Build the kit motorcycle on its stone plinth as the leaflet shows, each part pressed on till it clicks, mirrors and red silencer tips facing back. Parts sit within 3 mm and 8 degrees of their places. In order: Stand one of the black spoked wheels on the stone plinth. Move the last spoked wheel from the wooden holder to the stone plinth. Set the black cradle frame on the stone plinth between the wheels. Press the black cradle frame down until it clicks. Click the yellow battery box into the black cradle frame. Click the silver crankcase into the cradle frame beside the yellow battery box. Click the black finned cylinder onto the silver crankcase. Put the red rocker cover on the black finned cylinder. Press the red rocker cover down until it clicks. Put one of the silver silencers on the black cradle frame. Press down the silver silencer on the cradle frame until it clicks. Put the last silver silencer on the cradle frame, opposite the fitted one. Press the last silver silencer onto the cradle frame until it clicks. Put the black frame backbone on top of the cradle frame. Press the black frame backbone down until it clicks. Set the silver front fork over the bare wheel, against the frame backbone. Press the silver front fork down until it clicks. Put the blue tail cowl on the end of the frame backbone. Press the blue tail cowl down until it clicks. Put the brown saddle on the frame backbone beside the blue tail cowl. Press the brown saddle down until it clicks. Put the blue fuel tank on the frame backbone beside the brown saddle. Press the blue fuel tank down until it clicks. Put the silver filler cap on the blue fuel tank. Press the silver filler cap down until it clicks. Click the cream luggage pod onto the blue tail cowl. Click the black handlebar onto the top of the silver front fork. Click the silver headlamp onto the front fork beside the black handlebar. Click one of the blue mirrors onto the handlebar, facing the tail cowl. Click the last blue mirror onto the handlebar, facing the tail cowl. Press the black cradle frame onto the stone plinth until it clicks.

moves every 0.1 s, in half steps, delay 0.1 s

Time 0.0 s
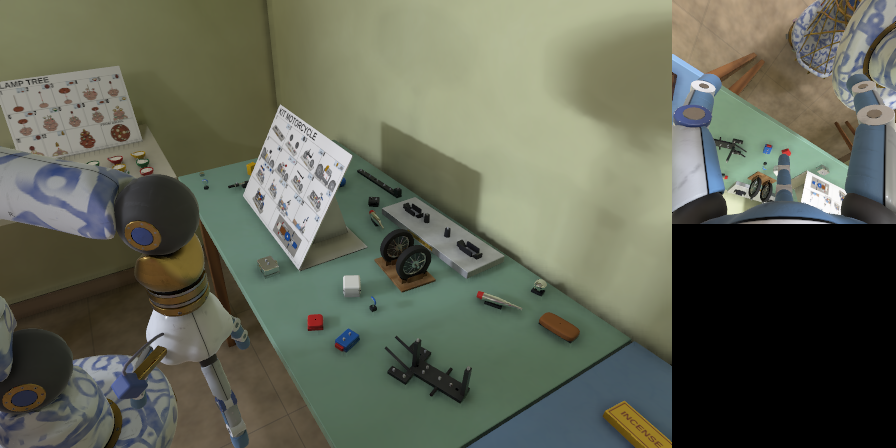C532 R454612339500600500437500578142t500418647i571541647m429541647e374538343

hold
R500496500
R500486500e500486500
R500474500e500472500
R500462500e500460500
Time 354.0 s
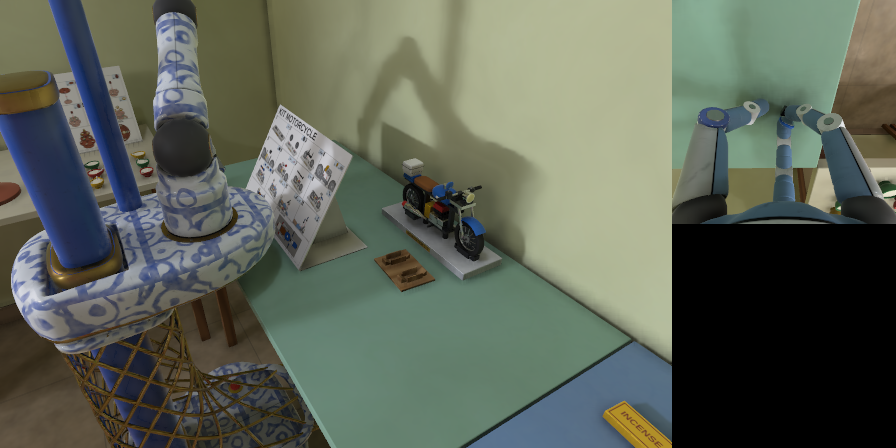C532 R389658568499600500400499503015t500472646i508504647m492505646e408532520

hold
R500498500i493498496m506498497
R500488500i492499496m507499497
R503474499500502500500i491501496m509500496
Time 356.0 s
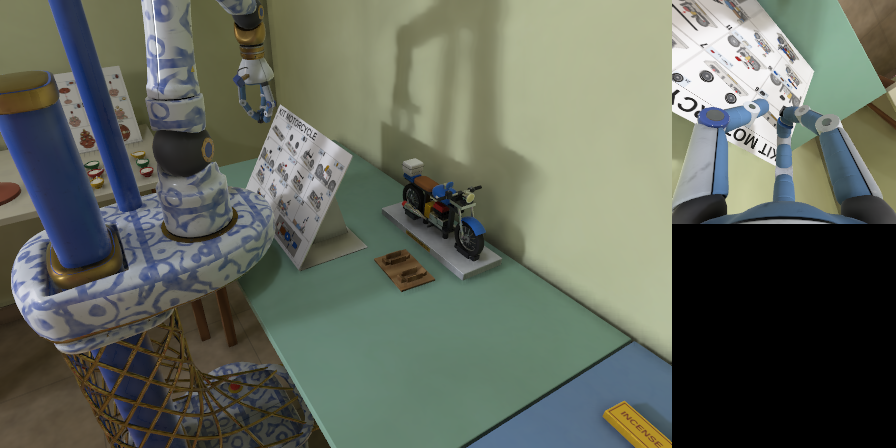C532 R448591539499600502437497578014t500472646i507504646m492504646e425498465

R613458447498548499500
R619472446498550499500
R621488445498550499500
R622498443498552499500
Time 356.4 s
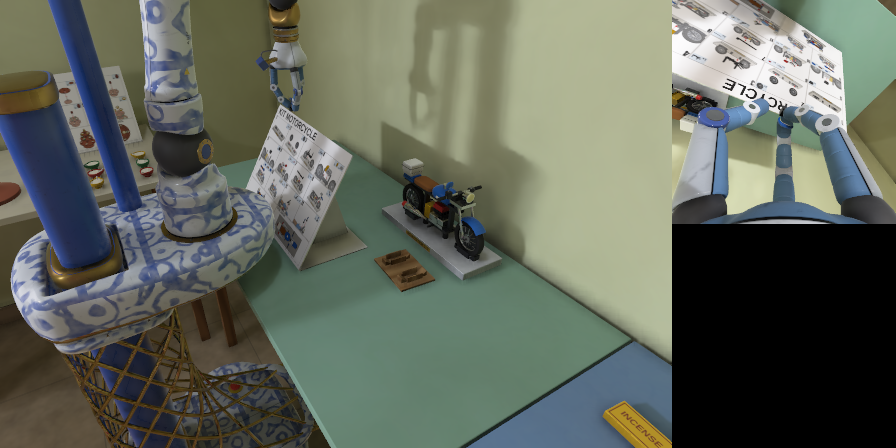C532 R472583528499600502467497594014t500472646i507504646m492504646e428498464

R622512443498552499500
R619526446498550499500
R613544447498546499500e546518548
R607560451500544500500
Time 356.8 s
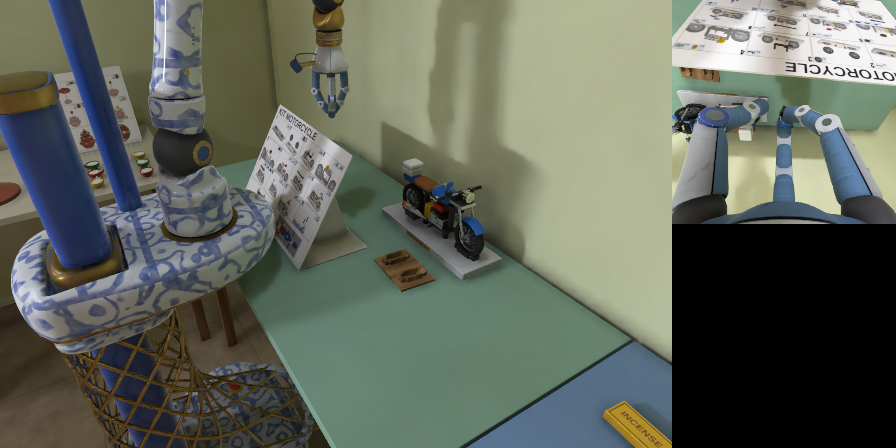C532 R497587517499600502502498600014t500472646i507504646m492504646e437500471

R604574454499542497500
R602582453499542497500
R601582455499542497500
R602578453501542498500
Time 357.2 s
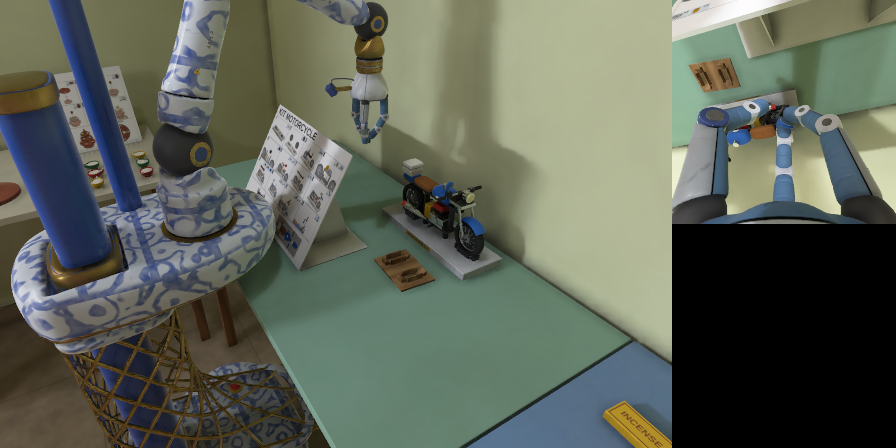C532 R518602507499600502532499595014t500472646i507504646m492504646e452508482

R605564450501544498500
R611548448501546498500
R616524447499548497500
R619506446499550497500
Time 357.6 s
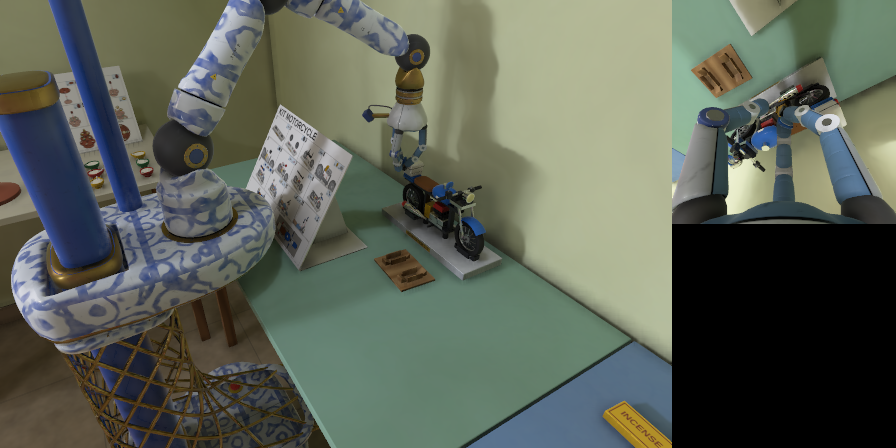C532 R538613498499600502557499582014t500472646i507504646m492504646e466517485

R619492446501550498500
R613488449501546498500
R593494458501538498500
R568502468501528498500
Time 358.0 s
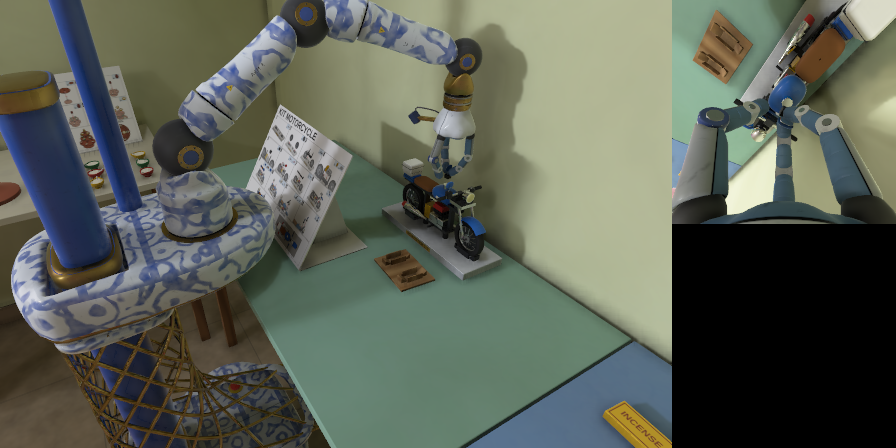C532 R565612486499600502584500554014t500472646i507504646m492504646e487536481

R540506481501518498500
R520508492
R507506499501502498500
hold
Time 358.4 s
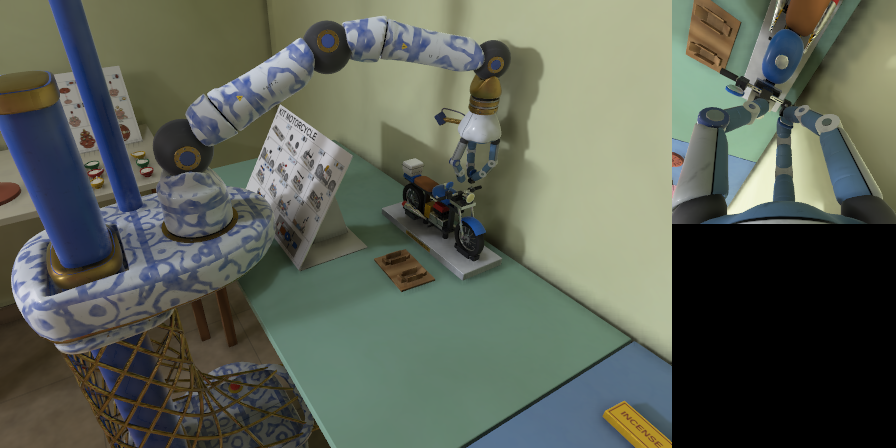C532 R572613483499600502589500545014t500472646i507504646m492504646e492542478

hold
hold
R499502502497500496500
R498506504494498495500
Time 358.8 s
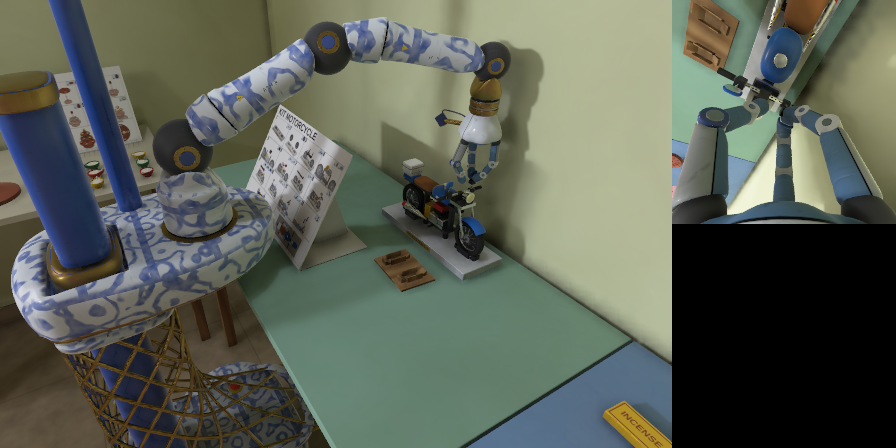C532 R572614483500600502589499545014t500472646i507504646m492504646e491542478

R498508504
R499508502
R500508500
R500508500
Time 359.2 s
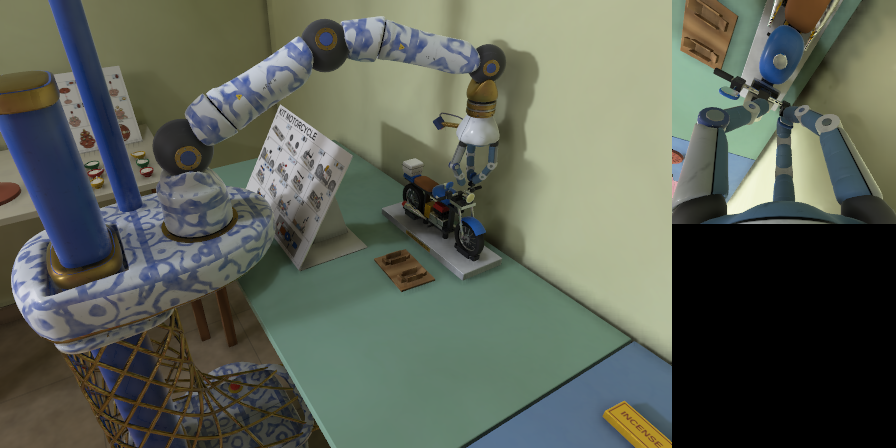C532 R572615483502600500589499545014t500472646i507504646m492504646e490541480

R500506500
R500506500
hold
hold
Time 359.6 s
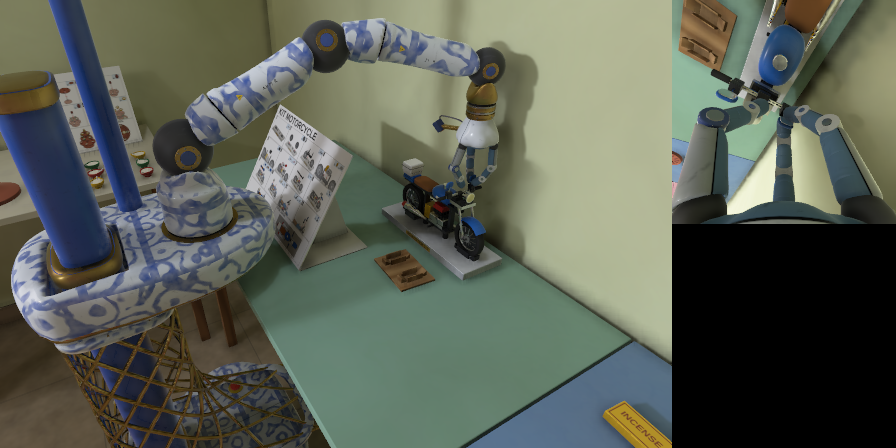C532 R572617483502600500589499545014t500472646i507504646m492504646e491542480

hold
R501506498e500508509
R499512497i493500497e500508509
R499516497e503506504
R499520497m506500498
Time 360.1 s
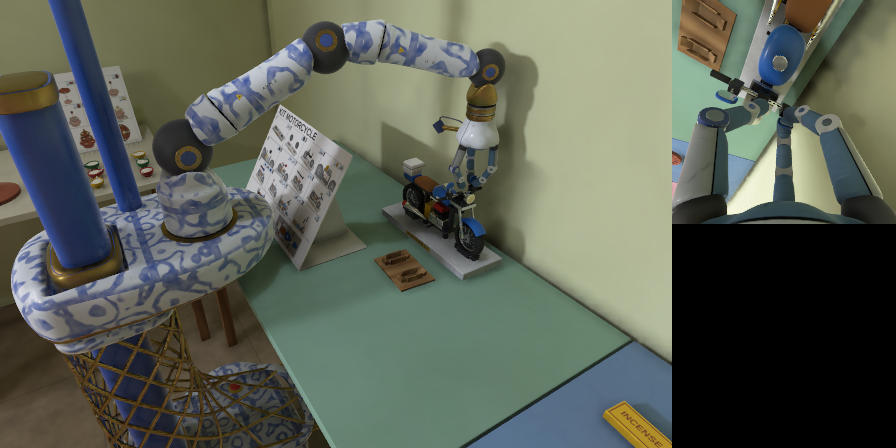C532 R572617483502600500589498546014t500472646i506504646m492505646e491543481

R498522499499500502500m506499498
R497526501
hold
hold
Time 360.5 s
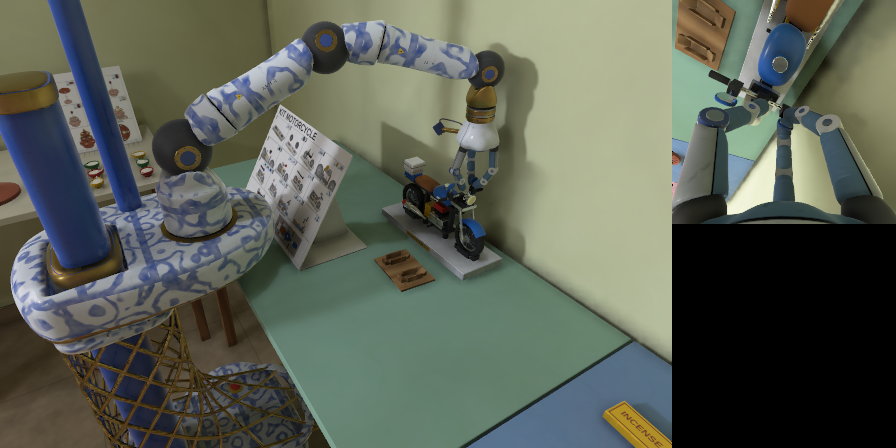C532 R573618482503600499589497546014t500472646i506504645m491505646e491543481

Rm504499499
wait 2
R496516503i497500499
R496508505
R496502505
R496496503
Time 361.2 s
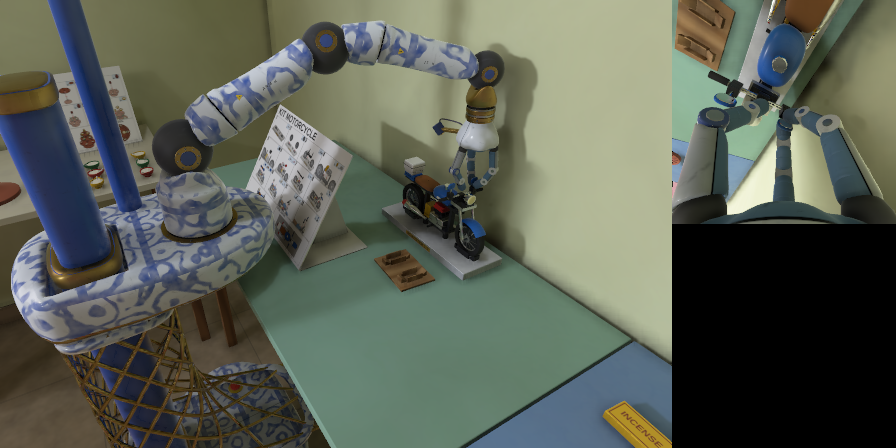C532 R572618483502600499589498546014t500472646i505504645m491505645e491543481

R499496502
Ri496500498
hold
Rm503500499
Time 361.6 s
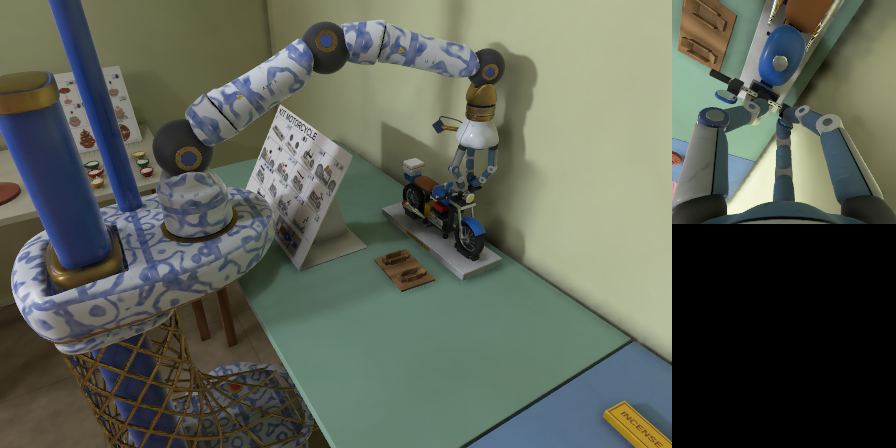C532 R572617483502600499589499546014t500472646i506504645m491504646e491543481

hold
R500498500
R500496500
R500494500
R500492500
hold
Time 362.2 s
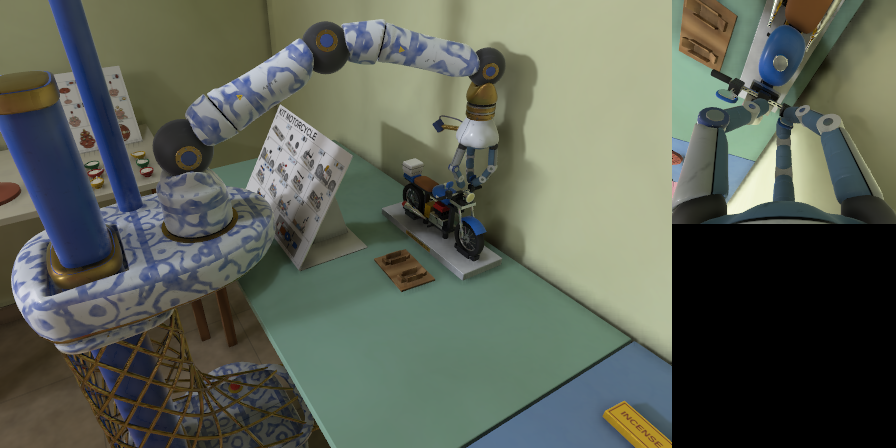C532 R572616483501600499589499546015t500472646i507505646m491505646e491543481

Ri495500498
hold
Ri496499498
hold
R500496500
R500494500
hold
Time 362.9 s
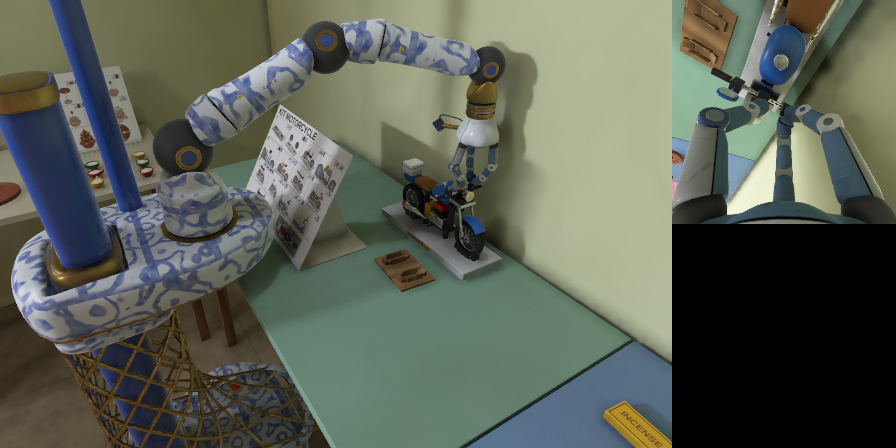C532 R572616483501600499589499546015t500472646i508504646m492505646e491542481

hold
hold
R501500498
R501504498
R501506498
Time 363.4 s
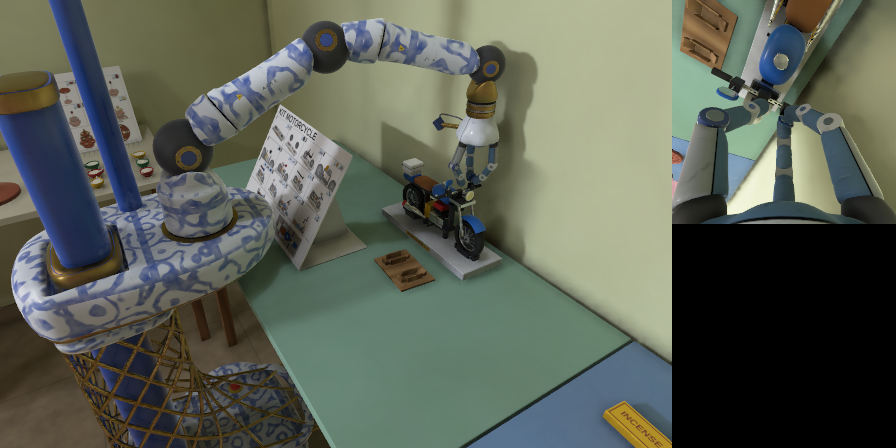C532 R572616483502600499589499546015t500472646i508504646m492505646e491543481

R498504499
R497502501
hold
hold
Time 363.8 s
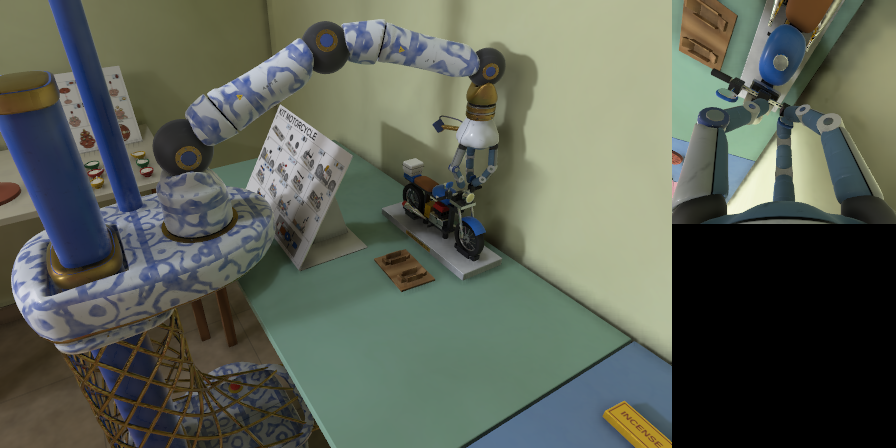C532 R572617483502600499589499546015t500472646i508504646m492505646e491543481

R500500500
Ri503502500m497502500
hold
Rm497502500
Ri503502500m497502500
Ri503502500m497502500
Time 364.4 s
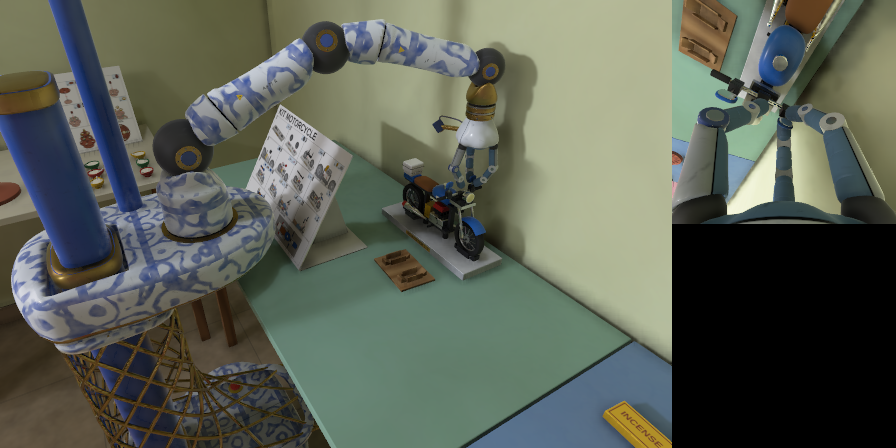C532 R572617483502600499589499546019t500472646i510506646m489507646e491543481

Ri503502500m496502500
Ri504502501m496502501
Ri505502501
hold
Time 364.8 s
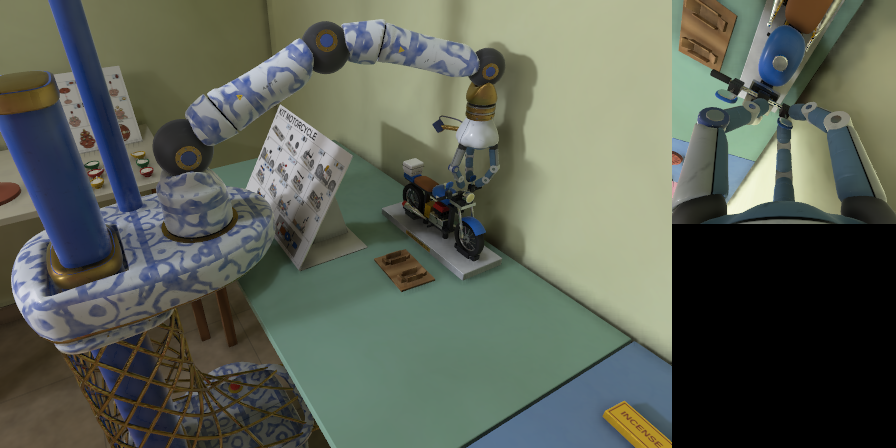C532 R572617483502600499589499546026t500472646i514508646m484509646e491543481

hold
R500492500t500499500i509506500m491505500
R500484500t500494500i513508500m486508500
R496468498t500488500i517510500m483510500
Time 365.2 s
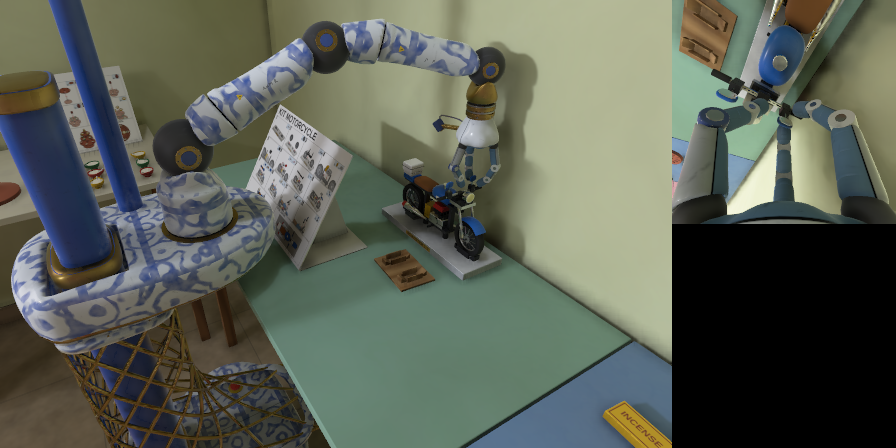C532 R572615483502600499589499546038t500470646i522513646m478513647e490542481

R488456497501500498500t500484500i518510500m482510500
R467452495504500491500t500482500i517510500m483510500
R440456496509500486500t500483500i516509500m484509500
R408472503514498480500
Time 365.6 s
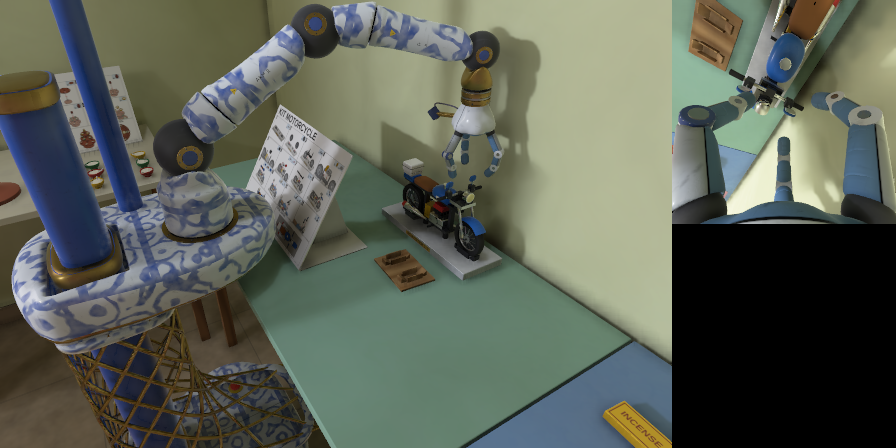C532 R566606483507600503589492545082t500450647i542524647m458524647e481529481

R389492510516496475500
R382514519516498475500
R391534524515498478500
R418562523510498485500
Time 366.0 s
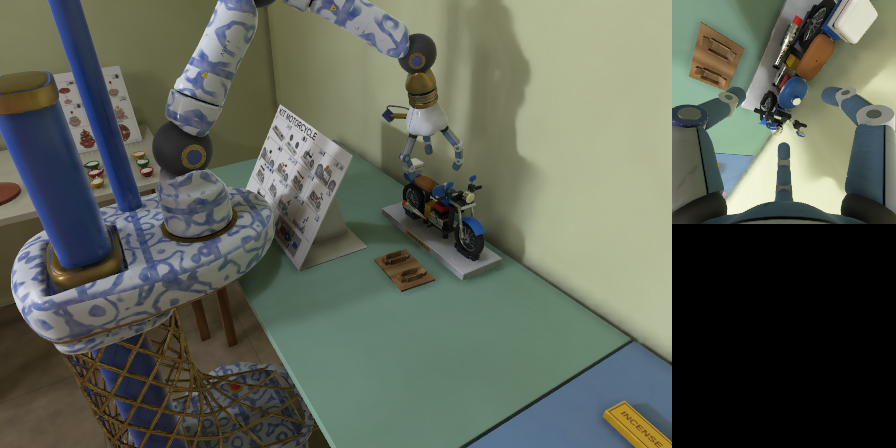C532 R544608487526595515584470545095t500444647i548528647m452527647e457508476

R447588519506500492500
R475602510502500496500e536520508
R492602503e556532509
R498580499e553530501
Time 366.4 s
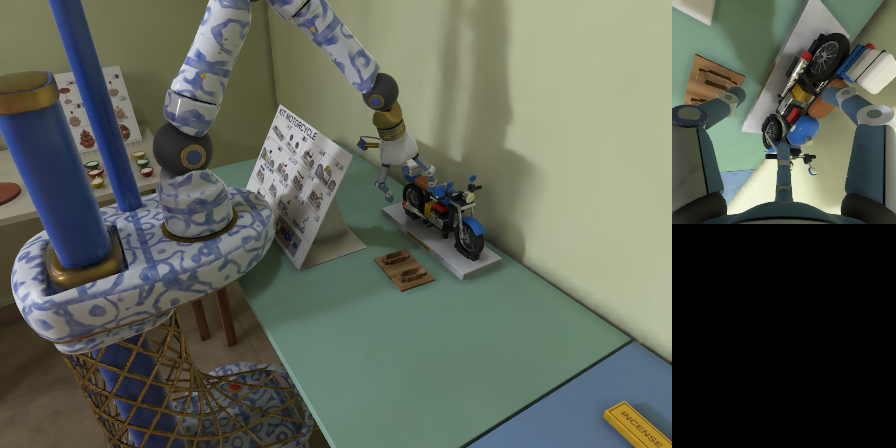C532 R537628490530594517582465545095t500444647i548528647m452527647e461511476

R498552499e537520496
R498526499e520510496
Re508504497
hold
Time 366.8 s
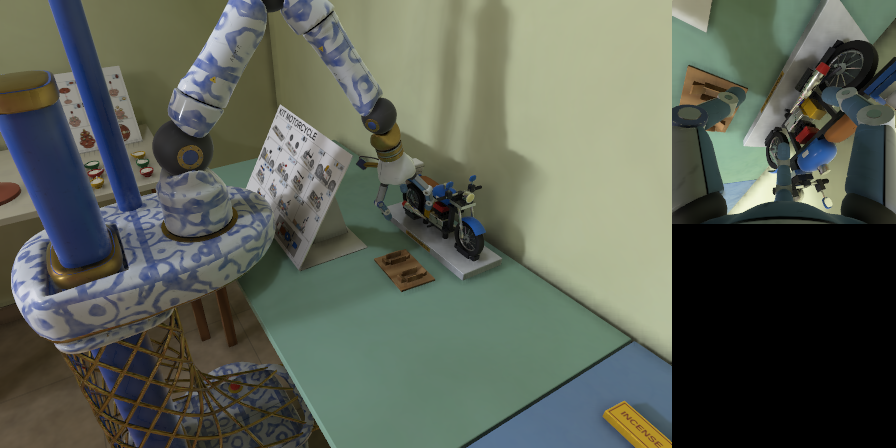C532 R537635489530594517582465544095t500444647i548528647m452527647e466513475

hold
R514516504
R526534506
R534540503
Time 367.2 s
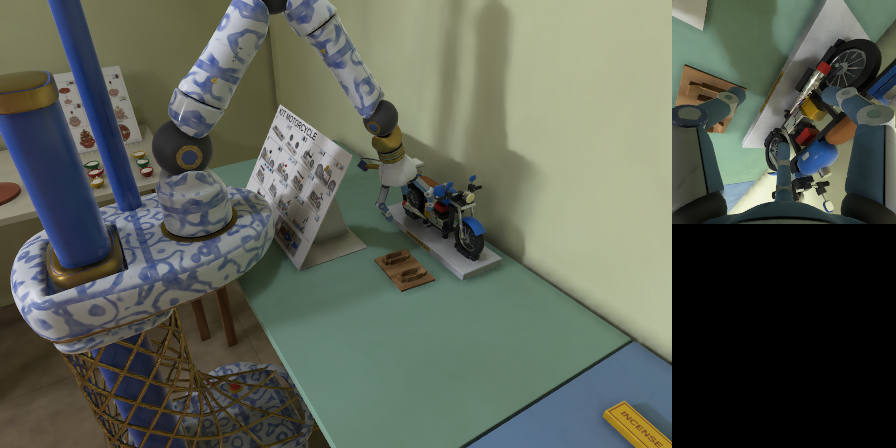C532 R539639490530594517582465545095t500444647i548528647m452527647e470516476

R535534497500502500500
R529526494
R526522492
R520520494
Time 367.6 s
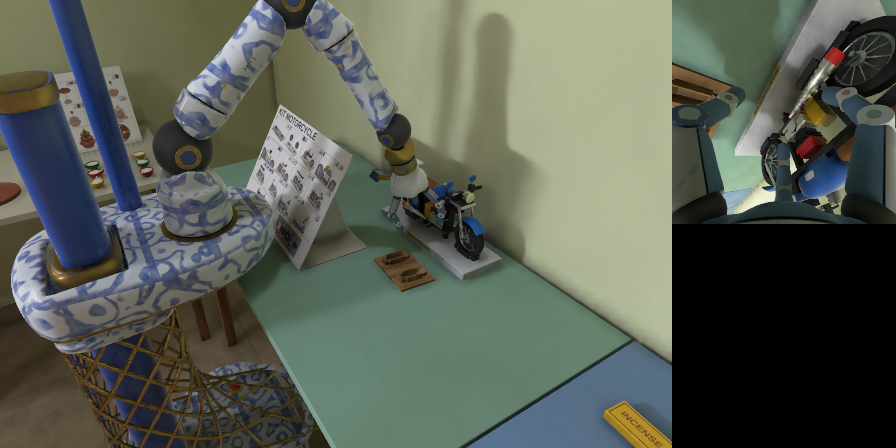C532 R546645489530594517583466544095t500444647i548528647m452527647e477522476

R515520496
R509518500m500501500
R508516502
R506518501
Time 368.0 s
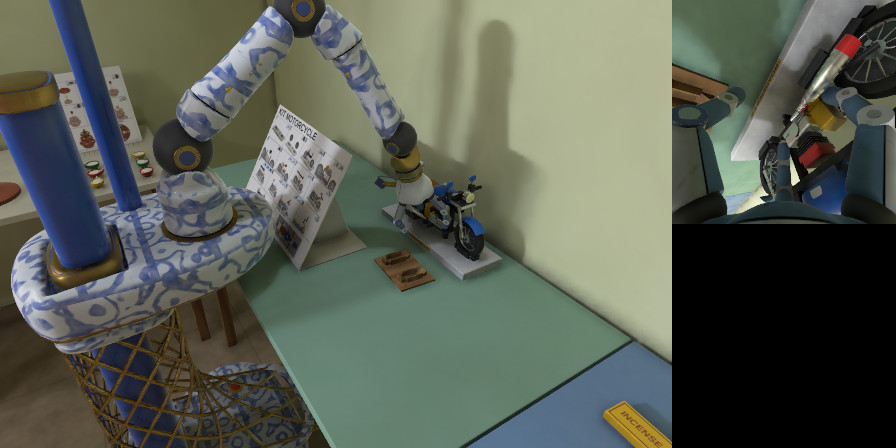C532 R548648489530594517583465544095t500444647i548528647m452528647e480525476

R505520503
R505518504
R505520504
R505524504
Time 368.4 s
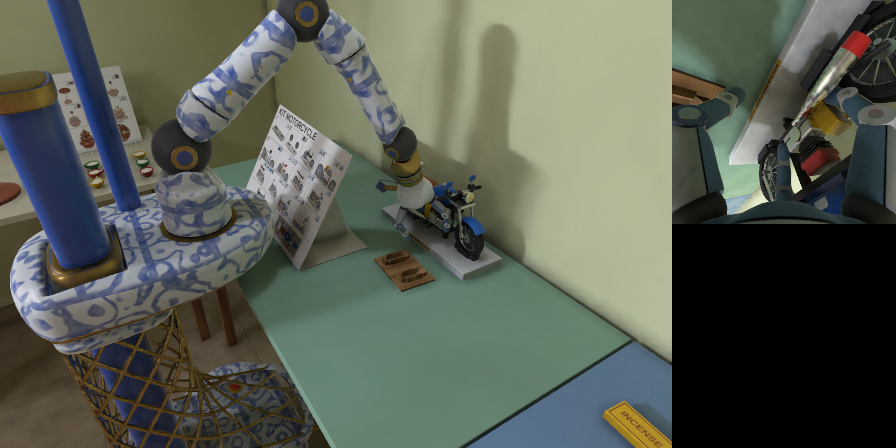C532 R549650489532593518582464544095t500444647i548527646m451527646e482526474

R505524504i500501501
R505524504
R506524505497500505500
Rm500502501
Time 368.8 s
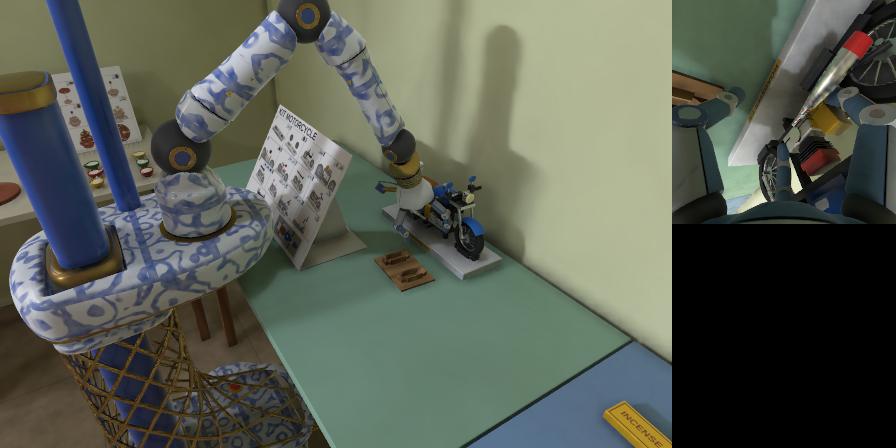C532 R549651489532593519582462543095t500444647i548527646m451527646e483527471

Ri500502502
Rm500503501
hold
R505520504
R505510504494500508500i500503502m500504501
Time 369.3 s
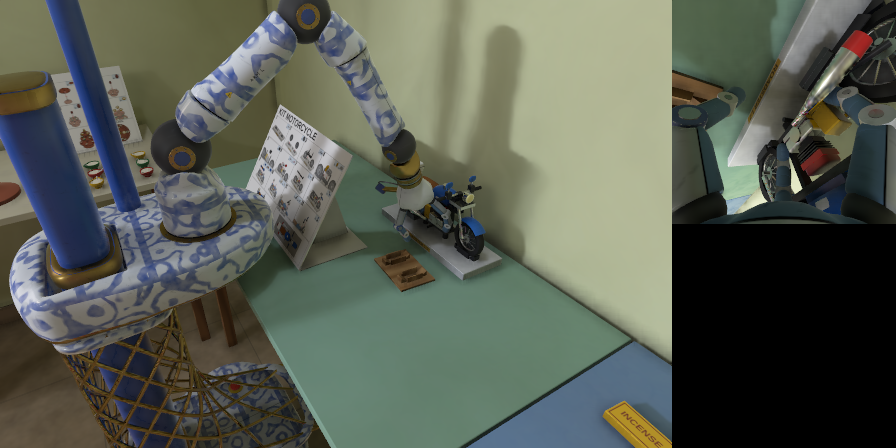C532 R549651489532593519582462543095t500444647i548527646m451527646e483526471

R502496505491500509500m500504502
R500486504
R495476502496502505500i501503501m500505501e475492539
R481464502i503504500m501506500e467478527
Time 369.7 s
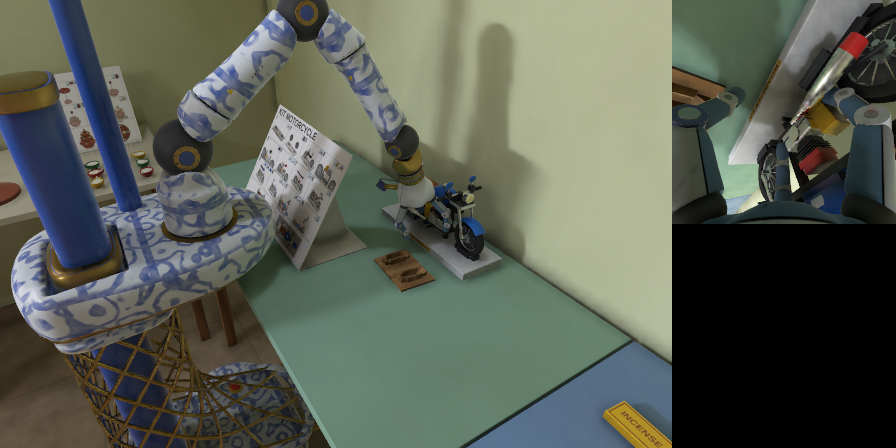C532 R548649489529594516583467544094t500444647i547527648m451526648e479526478

R465456508e457466515
R450444507i501500499m501501499e444450502
R445436500i500498499m501498499e436446496
R461456499500498500500m500497499e453464496
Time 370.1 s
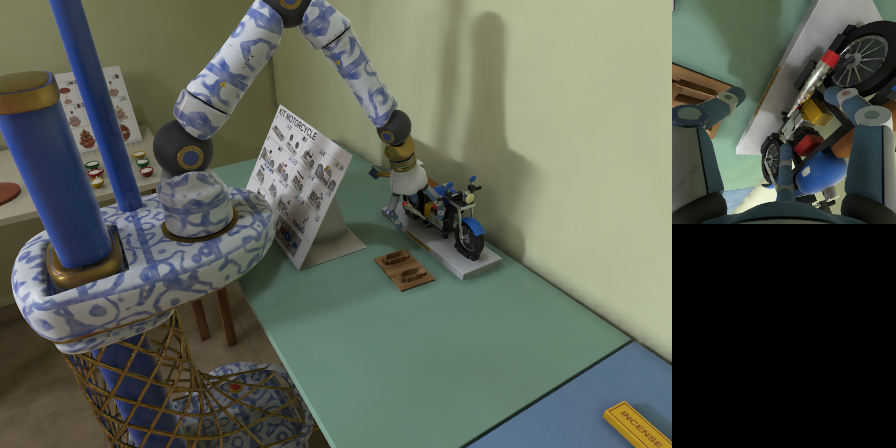C532 R541639490529594516583467544098t500444647i549530648m452531647e468516478

R485484499e482488500
Rm499498500e498500504
hold
R498498499
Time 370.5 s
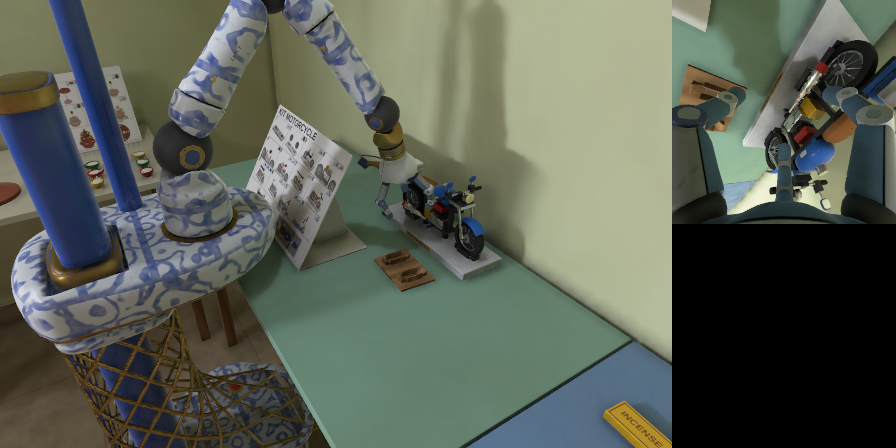C532 R537635490529594516583467545096t500444647i549528647m452528647e466514479

R499484497
R501464498
R500434500
R499404502
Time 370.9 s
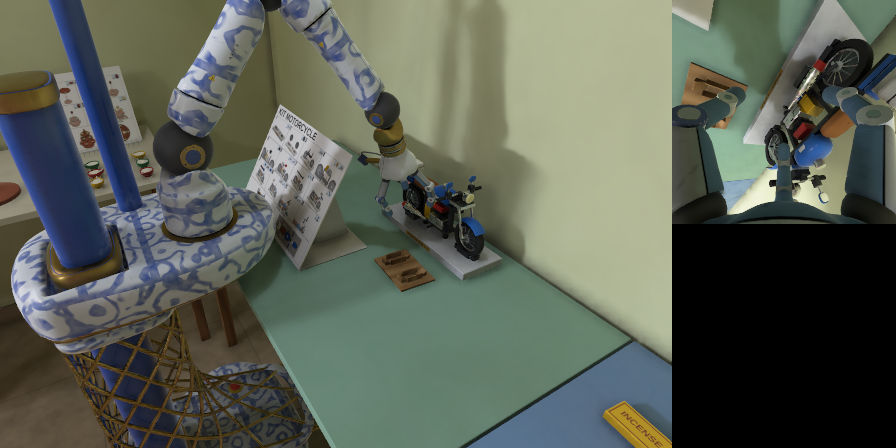C532 R537630490529594516583467545096t500444647i549528647m451528647e461511478

R499380502
R496368498500500500500
R483370494497500505500
R466378488495500511500
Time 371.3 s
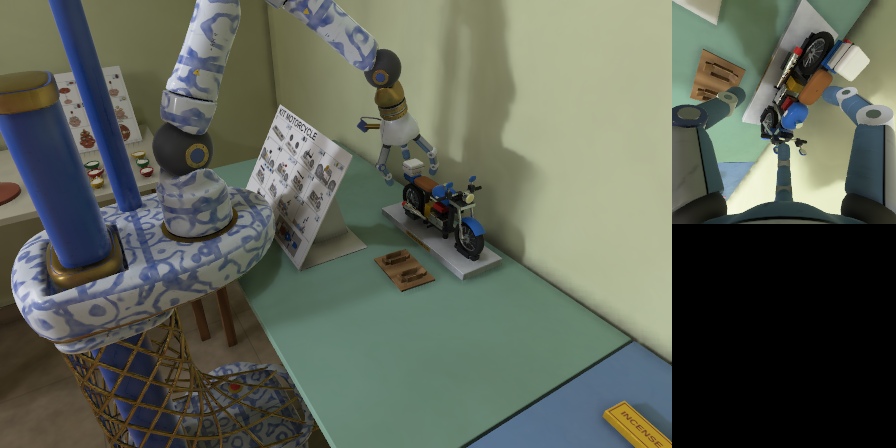C532 R536608490529594517583467545096t500444647i549528647m451528647e450505475

R442392482491500520500
R423406475484500528500
R415420473483500532500
R419434475484500530500
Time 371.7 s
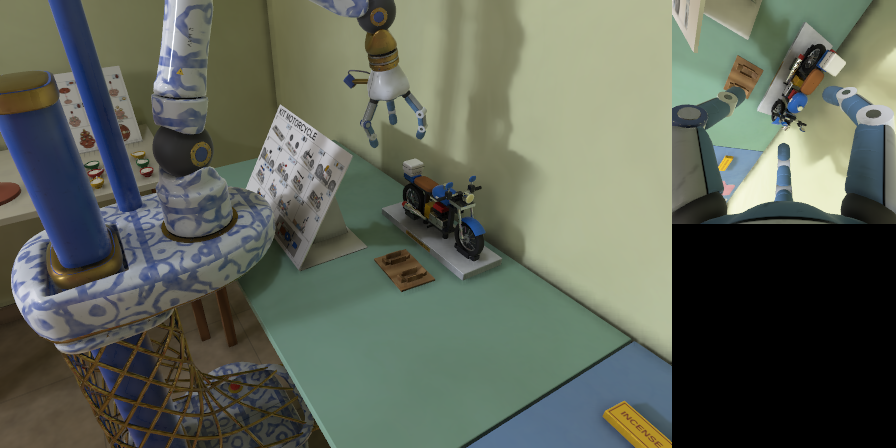C532 R522583485515598509586483547096t500444647i549528647m451528647e436499464

R438452482489500523500
R461470488492500516500
R481486493
hold
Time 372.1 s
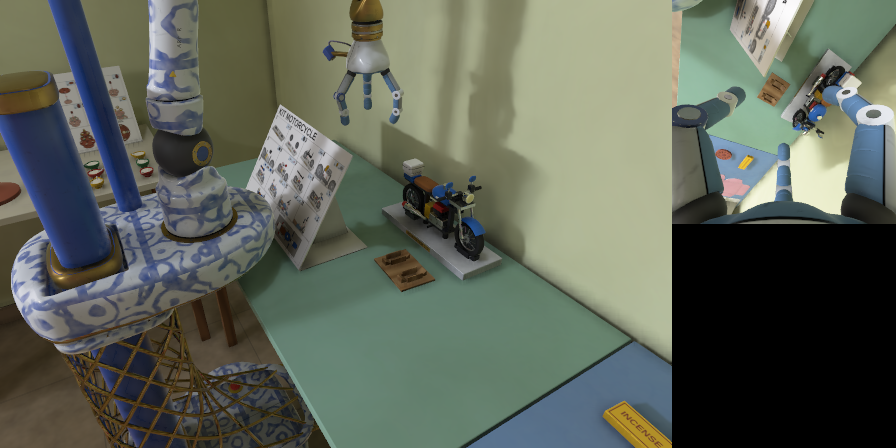C532 R511574481501600502588498548096t500444647i549528647m451528647e432498460

hold
hold
hold
hold
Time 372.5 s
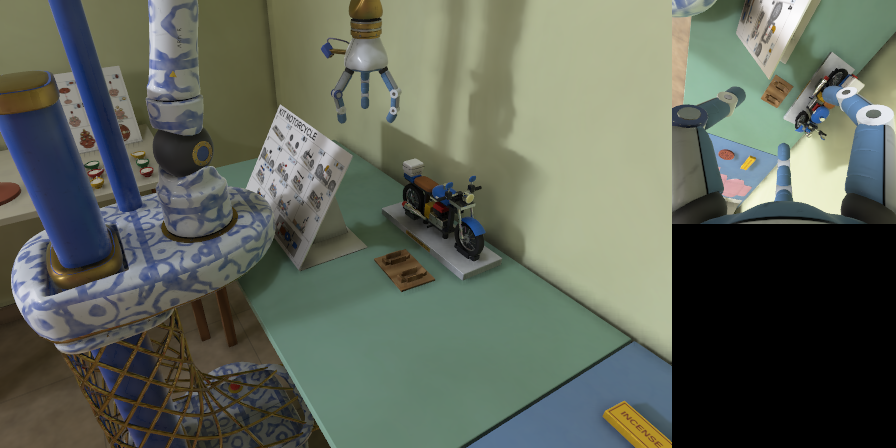C532 R510574481501600502588499548096t500444647i549528647m451528647e433498460

hold
hold
hold
hold
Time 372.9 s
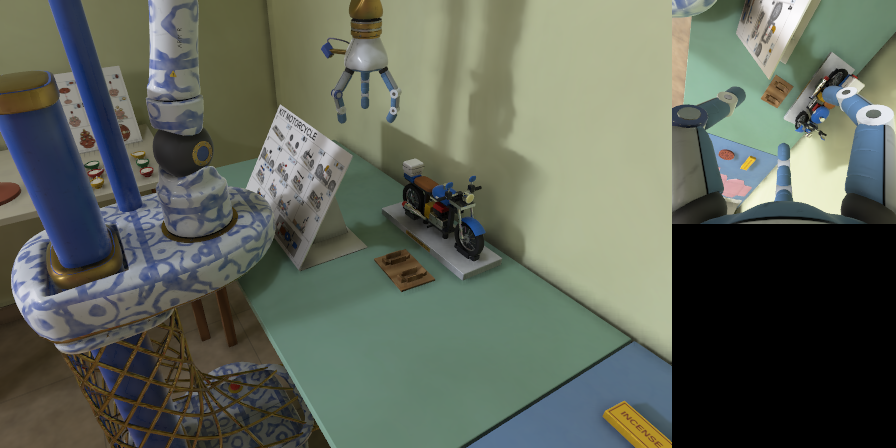C532 R510574481500600502588499548096t500444647i549528647m451528647e433498460

hold
hold
hold
hold
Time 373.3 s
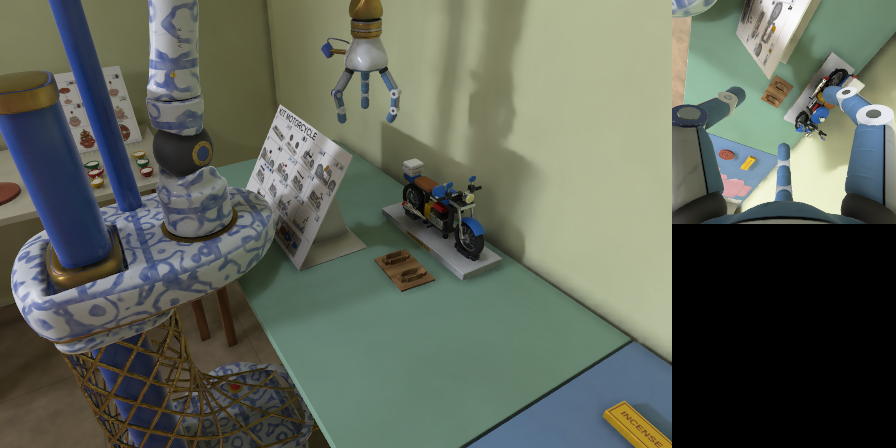C532 R510574481500600502588499548096t500444647i549528647m451528647e433498460

done
